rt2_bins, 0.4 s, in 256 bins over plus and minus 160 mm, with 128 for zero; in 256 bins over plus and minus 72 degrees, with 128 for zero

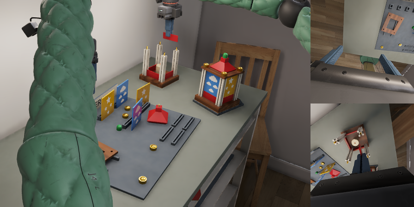R 934 -510 213, -8 2 -100, -20 -98 0, 2. L 687 361 340, 0 0 -100, 0 -100 0, 110. Base. Camera 216 852 709, 42 -77 -48, -85 -52 8

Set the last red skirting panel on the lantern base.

0 138 118 112 128 129 135 254 128 128 128 128 128 128 0 128 128 128
